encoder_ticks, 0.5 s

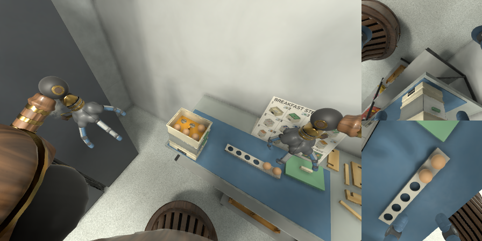R joints 74 101 -116 123 84 -63 -107, 519 -425 1021, 1 -2 -100, -90 43 -2, 169, tips 0 -142 158, 140 0 161, 0 47 179, -47 0 179. L joints -74 -61 97 130 83 -103 -94, 419 477 1095, 9 -26 -96, 44 88 -20, 195, tips 0 110 179, 110 0 179, 0 -110 179, -110 0 179. Torso joints 454. Base. Camera 107 17 1691, 60 14 -79, 22 -98 0
2895,3197,730,3444,3004,1333,833,169,0,-142,158,140,0,161,0,47,179,-47,0,179,1203,1356,3154,3521,2998,874,983,195,0,110,179,110,0,179,0,-110,179,-110,0,179,454,0,0,2048

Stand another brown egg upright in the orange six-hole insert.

2895,3106,637,3369,2902,1381,825,169,0,-142,158,140,0,161,0,47,179,-47,0,180,1205,1358,3150,3521,2994,875,981,195,0,110,179,110,0,179,0,-110,179,-110,0,179,457,0,0,2048
